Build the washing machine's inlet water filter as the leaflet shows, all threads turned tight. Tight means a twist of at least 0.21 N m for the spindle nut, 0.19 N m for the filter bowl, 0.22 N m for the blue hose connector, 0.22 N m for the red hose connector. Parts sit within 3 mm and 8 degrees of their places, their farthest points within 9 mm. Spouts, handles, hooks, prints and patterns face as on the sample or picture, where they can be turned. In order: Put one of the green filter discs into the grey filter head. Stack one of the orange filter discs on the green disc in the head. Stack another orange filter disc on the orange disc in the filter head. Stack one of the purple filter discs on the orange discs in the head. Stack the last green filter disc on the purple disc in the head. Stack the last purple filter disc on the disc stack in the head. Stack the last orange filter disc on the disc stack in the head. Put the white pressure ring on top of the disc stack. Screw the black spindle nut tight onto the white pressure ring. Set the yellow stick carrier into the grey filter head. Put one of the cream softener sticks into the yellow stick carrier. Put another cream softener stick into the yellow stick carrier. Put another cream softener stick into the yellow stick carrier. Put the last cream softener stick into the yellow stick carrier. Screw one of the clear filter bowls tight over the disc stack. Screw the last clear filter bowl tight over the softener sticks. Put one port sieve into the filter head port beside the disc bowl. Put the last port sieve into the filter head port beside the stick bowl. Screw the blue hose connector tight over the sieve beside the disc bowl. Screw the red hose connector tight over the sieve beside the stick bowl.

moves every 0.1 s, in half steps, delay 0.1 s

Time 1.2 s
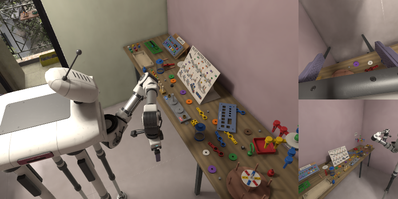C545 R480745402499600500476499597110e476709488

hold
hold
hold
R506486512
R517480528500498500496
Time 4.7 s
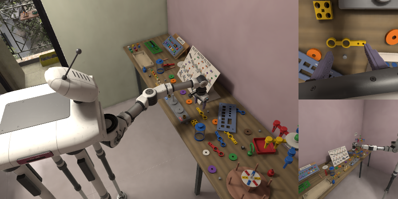C545 R560813533500600500442500581067e475752503

hold
hold
R502500498
R504500498
R502500500
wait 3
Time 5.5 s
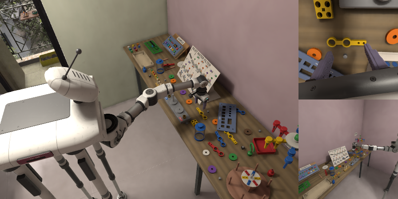C545 R561813532500600500441500581067e475752503

B502501503
B509505514
B520511529
B530516543
B537521554
B542524562
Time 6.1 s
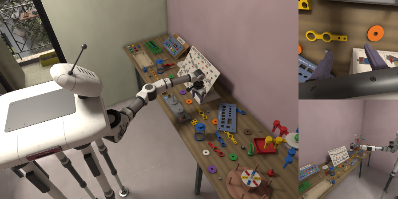C545 R557813553500600501435500576067e474752517

B545527567
B546527569
B545526566
B541524560
B534520551
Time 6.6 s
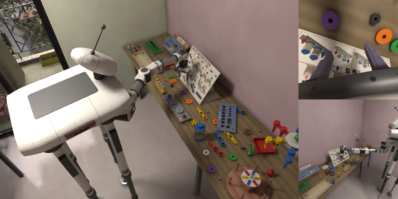C545 R536814618500600500418500558067e465752563

B526515540
B517509526
B508504512
hold
hold
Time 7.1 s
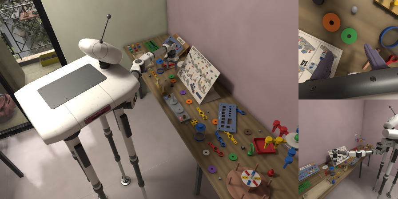C545 R519814650500600500412500547067e455752585

hold
hold
hold
hold
hold
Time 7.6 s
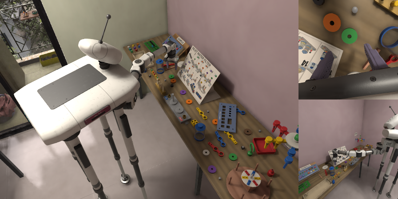C545 R519813649500600500412500547067e455752585

R498496498
R496498496
R494534496
R496574498
R498578500
R500554500
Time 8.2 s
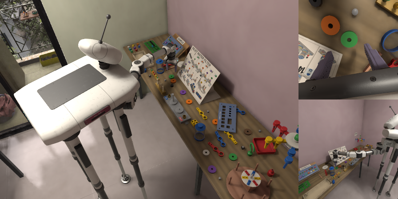C545 R518821649500600500412500547067e454756585

R500524500500500500500
R498508500
hold
R500500500
R500502500
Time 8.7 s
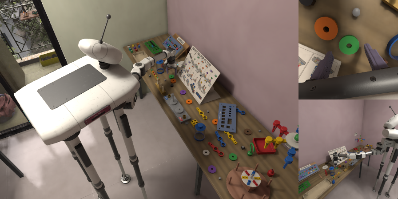C545 R518828649500600500412500547067e455759585

R500514500
R498530500
R498536500
R498532500
R498518500
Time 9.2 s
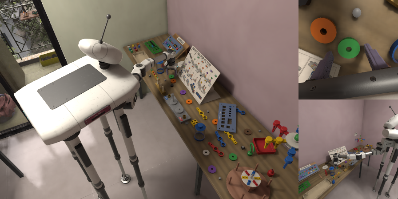C545 R517833649500600500412500547067e455762584

hold
R500500500
R500500500500500500472
hold
hold
hold
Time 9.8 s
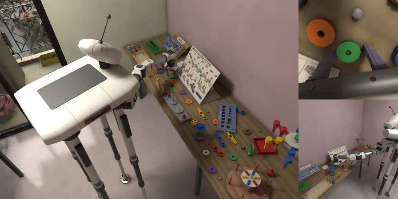C545 R517836649500600500412500547065e456763584

hold
hold
hold
hold
hold
R500500500500500500490
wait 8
R498500500
hold
hold
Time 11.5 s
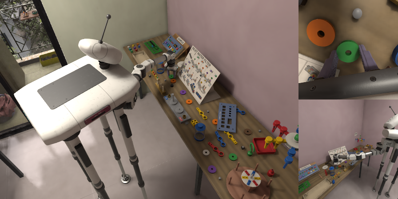C545 R517836649500600500412500547045e456763584

hold
R500478498
R500452498
R500420496
R500404486500502500500
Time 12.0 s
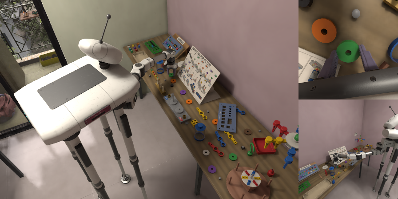C545 R517829648500600500412500547045e454761585

R501412452500510500500
R500436416500520500500
R497456394498524500500
R497470386498526500500
R499476384498528500500
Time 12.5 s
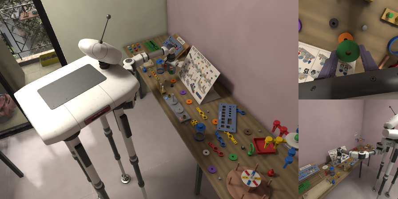C545 R516810630500600501419499559045e438750587

R501476382498528500500
R499476382498526500500e466494497
R499476382498526500500e474494497
R499476382496528500500e486496498
R501474382498528502500
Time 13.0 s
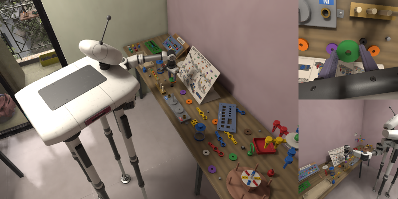C545 R516803598500600501437499578045e426747586

R501476382498526500500
R501480382498526500500
R499480386498526500500
R499486396498524500500
R500510436498516500500
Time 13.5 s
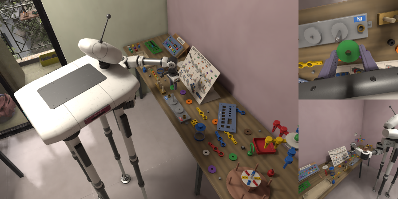C545 R515797567500600501458499591045e427744586

R501532476
R502528496
hold
hold
hold
R496508506
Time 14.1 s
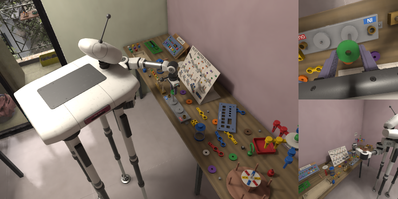C545 R515801561500600500462500593045e428746586

R492514508
R492520504
R496522500
R500524500
R500526502
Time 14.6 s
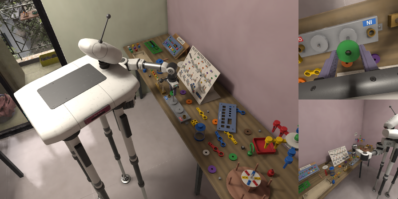C545 R514805562500600500462500593045e427748586

R500542500
R500556500
R500566500
R500566500
R498552500
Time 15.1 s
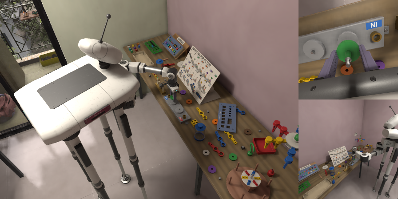C545 R514817562500600500462500593045e427754586

R498532500e502520498
R500516500e502516498
hold
hold
hold
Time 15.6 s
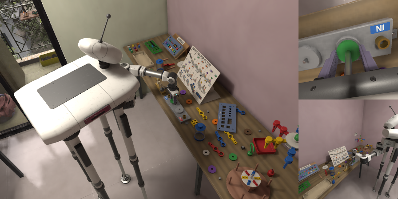C545 R514825562500600500462500593045e427758586

R500500500500500502519
hold
hold
hold
hold
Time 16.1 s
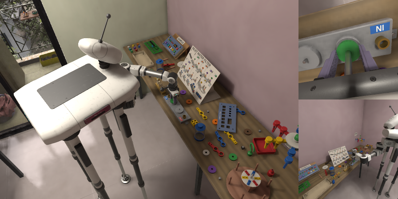C545 R514825562500600500462500593049e427758586

hold
R500496500
R500476500
R500452500
R500430500
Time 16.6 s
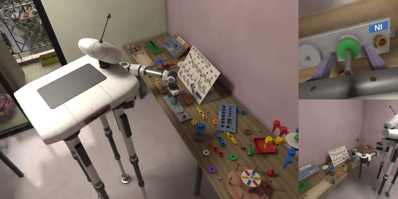C545 R514822562500600500462500593064e427757586

R500414498
R504404496500502500500
R514406490500504500500
R549448465500514500500
R584496440500522500500e602504503
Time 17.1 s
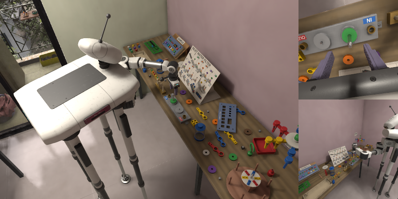C545 R516799561500600501464499593064e429745586

R602524429500526500500
R602528427500528500500
R600526427500528500500
R600528427500528500500
R602530427500528498500
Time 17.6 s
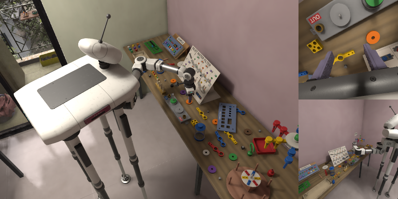C545 R543804541499600500489499599064e460746584

R602528427500528498500
R602526427500528498500
R602528427500528498500
R602528427500528498500
R596532432500526500500e590522422
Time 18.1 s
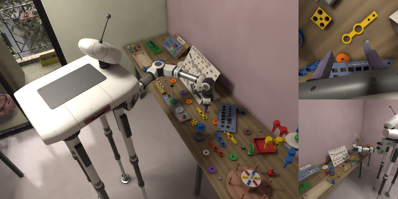C545 R571812521499600500515500599064e491750569

R575556448500520500500e568536432
R549578467500514498500
R524574487
R506556498
R500530504
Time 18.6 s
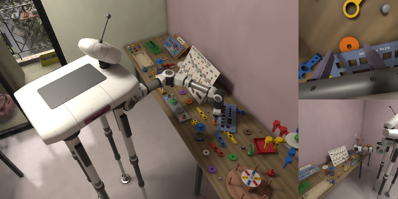C545 R585828511499600500529500596064e507758554

R500510502
hold
hold
R498512502
R498524504502502500500
R498530504
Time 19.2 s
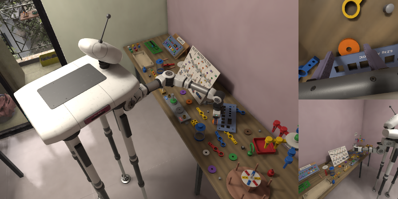C545 R585831511500600500529500596064e506760554

R500526500
R500514500
R500504500
hold
R500500500500500498475
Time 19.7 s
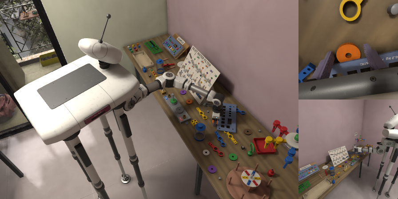C545 R585836512500600501529499596064e506763553

hold
R500500500
hold
hold
hold
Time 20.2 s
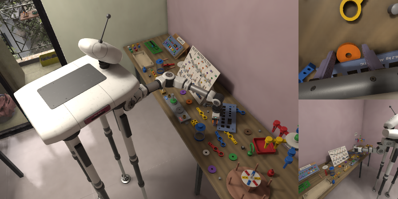C545 R585836511501600501529499596050e506763554

hold
hold
R490500502
R482500504500500502490
R480500507
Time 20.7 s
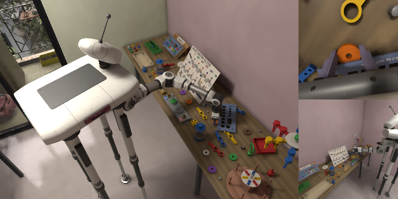C545 R583836512501600501529499596046e506763554

R480500507500500500500
R478500507
R480500507
R488500502
hold
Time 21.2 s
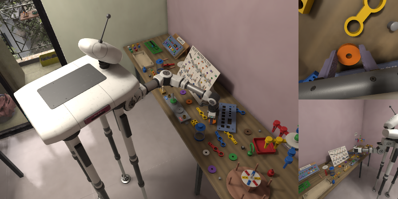C545 R578836514501600501529499596046e502762559

hold
hold
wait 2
R500476500
R500446502
R494414506500498500500
